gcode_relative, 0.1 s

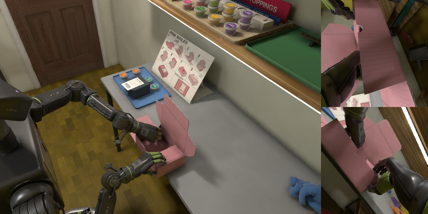R 479 -104 865, 69 -17 -70, 71 32 62, 50, tips 15 15 125, 20 81 125, 4 79 126, -13 79 122, -28 80 109. L 572 70 821, 63 26 -73, -39 92 0, 0, tips 11 -38 124, 19 -51 125, 3 -50 124, -13 -49 122, -29 -49 109. Base. Camera 188 -631 1775, 37 63 -68, 87 -50 0

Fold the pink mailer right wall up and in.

T1 G91 G1 X0.2 Y0.0 Z-0.4 A0.0 B0.0 C0.0 S47.7
